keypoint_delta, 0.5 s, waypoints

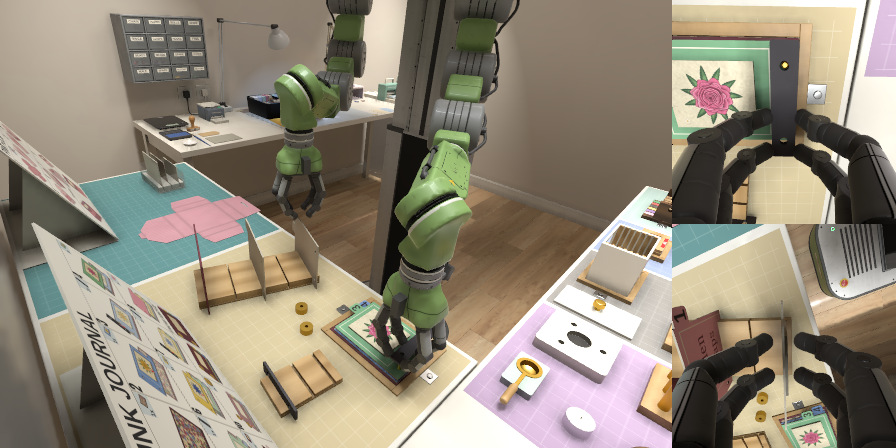R -63 381 734, 0 100 1, 92 0 39, 18, tips 18 -17 146, 18 17 147, -18 17 146, -18 -17 146. L 134 467 418, 0 100 0, 67 0 -74, 17, tips 18 16 147, 18 -17 147, -18 -17 147, -18 17 146. Base. Camera 518, 2 49 87, 100 -5 0

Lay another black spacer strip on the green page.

R499526500505500502497500498t500500500i500499500m500500500r500500500 L500513500489500510509500488t500491497i500512496m500512495r500490496 B500501500
